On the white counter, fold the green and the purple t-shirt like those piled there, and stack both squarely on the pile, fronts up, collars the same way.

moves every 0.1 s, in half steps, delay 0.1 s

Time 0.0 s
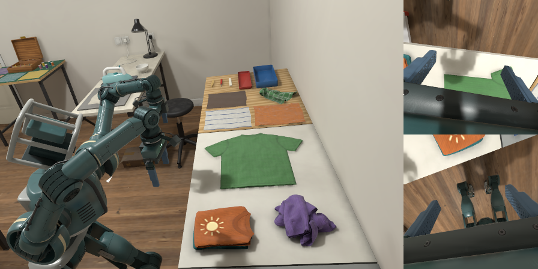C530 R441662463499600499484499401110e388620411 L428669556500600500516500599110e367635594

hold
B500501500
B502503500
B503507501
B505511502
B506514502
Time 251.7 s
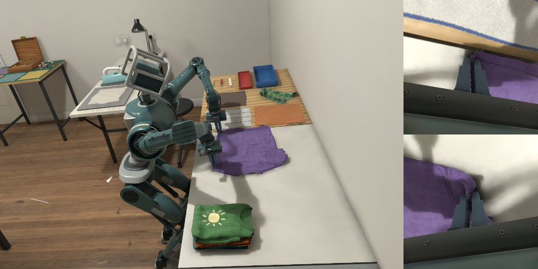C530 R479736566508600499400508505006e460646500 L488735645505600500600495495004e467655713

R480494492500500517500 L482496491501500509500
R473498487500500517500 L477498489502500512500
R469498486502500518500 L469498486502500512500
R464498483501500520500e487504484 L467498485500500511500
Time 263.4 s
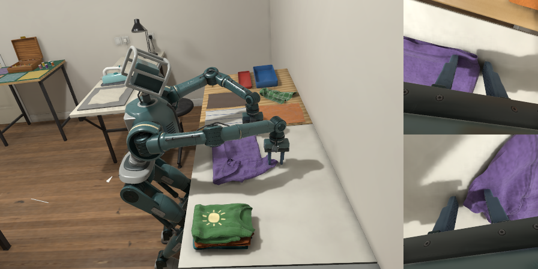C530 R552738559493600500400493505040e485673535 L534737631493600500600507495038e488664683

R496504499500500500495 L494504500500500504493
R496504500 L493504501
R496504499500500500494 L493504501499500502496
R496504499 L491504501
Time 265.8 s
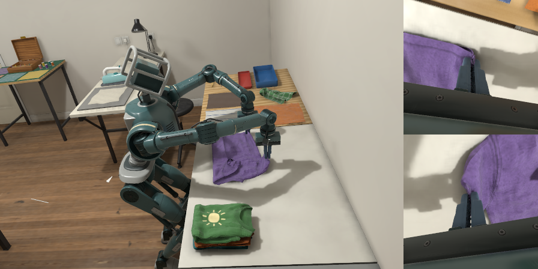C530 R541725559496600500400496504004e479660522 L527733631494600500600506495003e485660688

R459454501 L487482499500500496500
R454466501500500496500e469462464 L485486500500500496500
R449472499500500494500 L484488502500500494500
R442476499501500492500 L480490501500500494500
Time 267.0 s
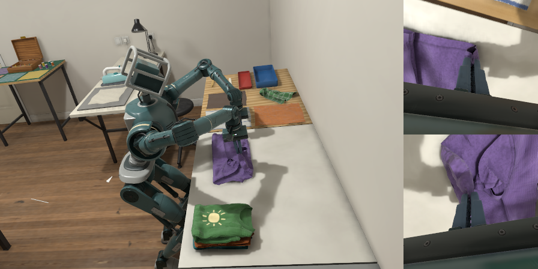C530 R508718560511599499401511505004e460646500 L517730631507600500600493495003e480654696

R463526500500500496500 L489510500500500494500
R470528501500500496500 L491510501500500496500
R475532499 L492510499500500496500
R475534497501500498500 L492510499500500496500
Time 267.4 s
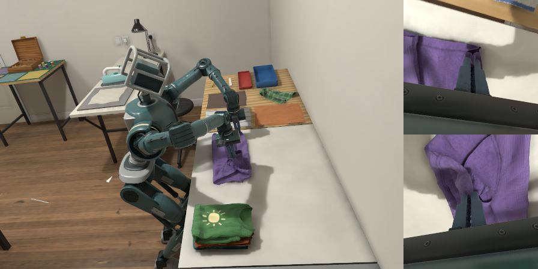C530 R501724560514599499401514505004e459647498 L515732631511599499599489495003e479654697

R480528496501500498500 L492510499500500496500
R486522499 L496508500500500496500
R492512499
L500502500
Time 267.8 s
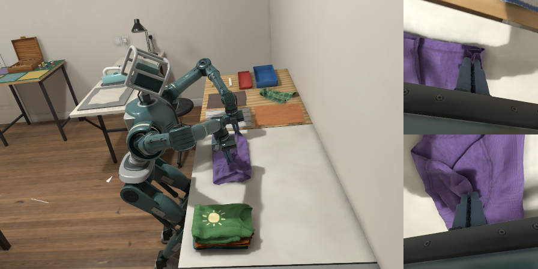C530 R498729560515599500401515505004e458649496 L514733631514599499599486495003e479654697

R500500500
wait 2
R496502499
R490504498499500502500 L497500501501500503500
R484504498500500506500 L497502501500500504500
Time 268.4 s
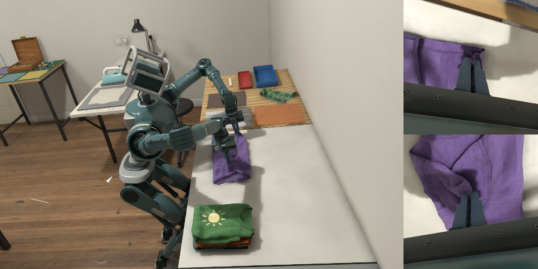C530 R498729560515599499401515505004e458649496 L514733631514599499599486495003e479654697

R480506496499500508500 L497502501500500506500
R480506496500500506500 L497502501500500506500
R479506498501500507500 L497500501500500506500
R484504498501500507500 L497500501500500504500
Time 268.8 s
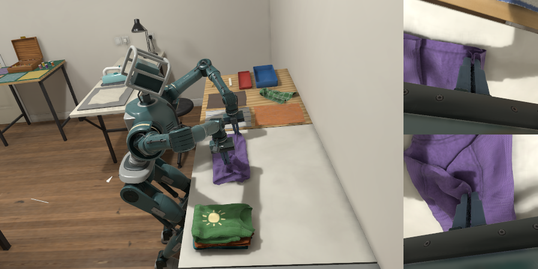C530 R494730559510600499401510505004e458650495 L513734632509600499599491495003e479655697

R487504499500500504500
R492502499 L499502502499500502500
hold
hold
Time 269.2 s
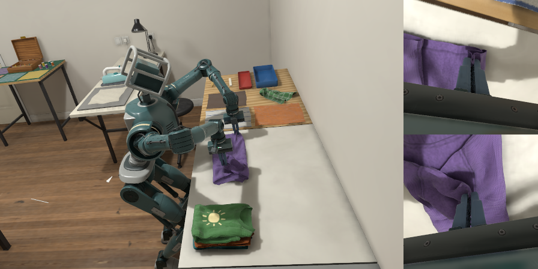C530 R491731559507600500400507505004e457650495 L513734632507600499600493495003e479655697

hold
hold
L500500500
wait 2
R497500501499500502506 L498500499501500503506
R496502500499500502514 L496502500502500505513
R494504500501500503500 L494502500501500507500
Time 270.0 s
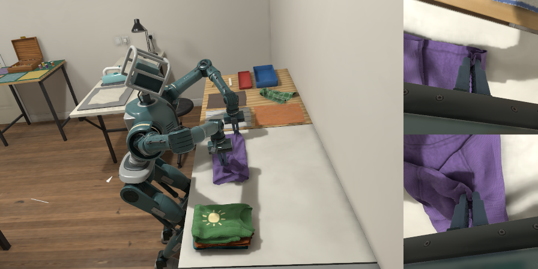C530 R491731559506600499400506505017e458650495 L513734632505600500600495495014e480655697

R492506499500500504509 L492502499499500508510
R491504501500500504500e500496504 L491502501500500506500e499496497
R488504502 L490502503500500504500
R484502502501500503500 L485500500
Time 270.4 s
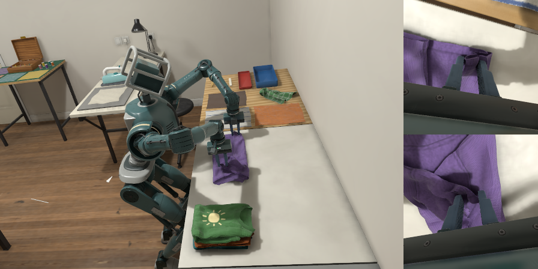C530 R489732559504600500400504504026e457650495 L511734632501600500600499495024e480655696

R478502500500500504500 L481500499
R471504502 L476500501
R465504501499500502500 L471500502
R465502501499500502500 L470500501
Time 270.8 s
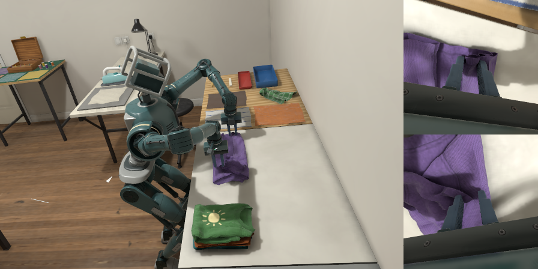C530 R483732559502600500400502505026e456650494 L506734632501600500600499495024e478655698

R466502499500500504500 L468500500
R472502500 L465500501
R480498503 L465498501499498502500
R489488506500496500500 L467492502499494502500
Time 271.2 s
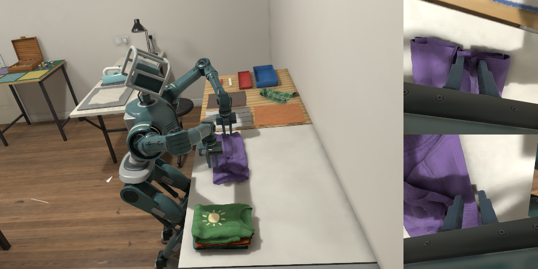C530 R477732559500600500400500505026e455650493 L499734632500600500600500496024e477654700

R495478513500490500500 L466482504500488500500e486480507
R499464519500484500500 L466472504500482500500
R499454523500480500500 L465466506499478502500
R499456523500482500500e500474517 L472468506499478502500
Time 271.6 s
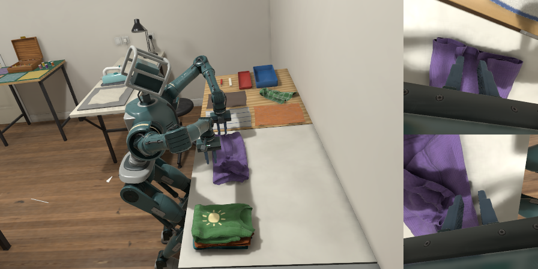C530 R476726563500600500400500494026e455647495 L491729633500600499600500508024e473650703

R499464519500486500500 L477472504502482501500
R500480511500492500500 L488484502502490501500
hold
hold
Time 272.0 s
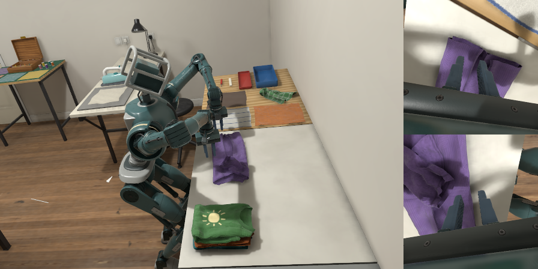C530 R476721566500600500401500487026e455644497 L489725634500600500599500516024e471648704

hold
R512498509499494502503 L496498500500492500503
R525494519500486504505 L494496500501484498505
R536492527500480504500 L493492501499478497500
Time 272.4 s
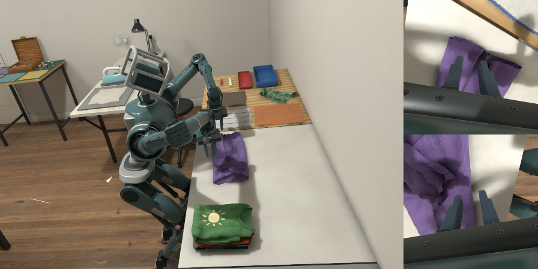C530 R479720567498600500402498483031e457644499 L488725634500600500598499522029e471647704

R542490534500478504503 L491490501499474497503
R549488539500476504500 L488490502498470499500
R555488541501472507500 L488488502499466497503e487482499
R558488544503470508500 L488488502499464497500
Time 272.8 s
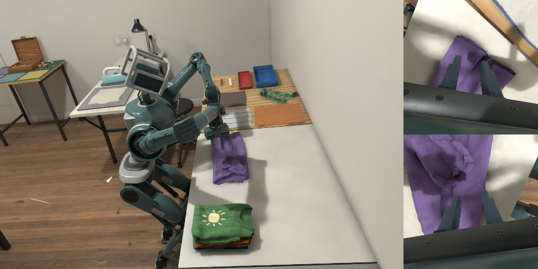C530 R489718575494600500406494465034e465645507 L486723634502600499591498542035e469645705

R558488549504470506505 L488488502501464498500
R555488550502468505500 L489490500498466499500
R554488549504468506500 L491492501499466497505
R547490549504468506500e530512559 L493494501499468497500
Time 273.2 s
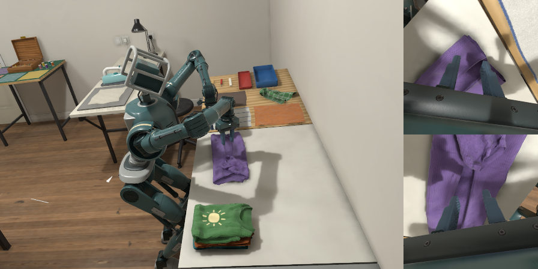C530 R501715585489599500417491445039e474649519 L483720635504600500577497564040e467642705

R541492549504470506505e526510560 L496496500498472499500
R531494547504472506500 L497498501498474499500
R521498545505472504500 L498500499498474499503e494488498
R513500544503474503500 L498502499496474499500
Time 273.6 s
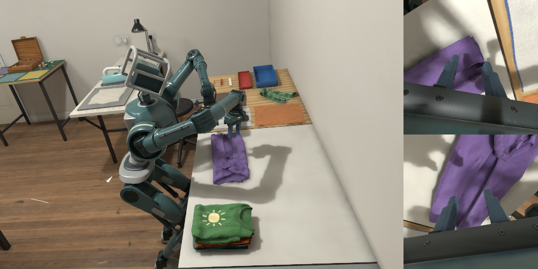C530 R508714595484599501431489428044e479651530 L483720635506600499562497578043e465640705

R508502544503474503500 L498502499496474499500
R506506545503474503500 L500504500496476499500
R504510545503474503503 L498506499496476499503
R505512547503474503500 L498506499496476499500
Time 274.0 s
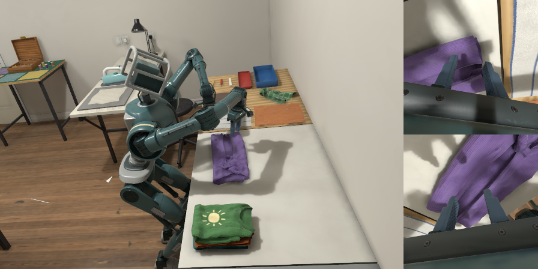C530 R509715605481598499447489416046e482655541 L482721635507600498546499589046e465640705

R504512549503472503503 L500506500494476498500
R504516549501472503500 L500506500494476500500
R504516549501474503500 L498506499494476500500
R503518546500474504500 L498508499496478500500e497496501
